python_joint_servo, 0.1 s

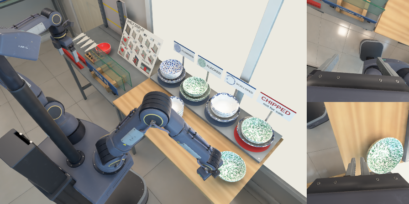R joints 30 21 -41 104 25 35 -155, 266 -578 103, 18 -7 -98, 92 -34 19, 13. L joints -5 -7 -3 96 -20 92 2, 329 307 383, 0 0 -100, 0 -100 0, 110. Torso joints 532. Base. Camera -150 -604 1084, 50 38 -78, 56 -83 -5
right.servo_j([0.522, 0.370, -0.723, 1.822, 0.437, 0.612, -2.712])
right.gripper.move(0.013)
left.servo_j([-0.093, -0.128, -0.045, 1.682, -0.355, 1.604, 0.040])
left.gripper.move(0.110)
torso.move(0.532)
base.move(0.000, 0.000, 0.000)

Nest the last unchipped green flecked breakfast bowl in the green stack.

right.servo_j([0.552, 0.420, -0.707, 1.734, 0.447, 0.668, -2.707])
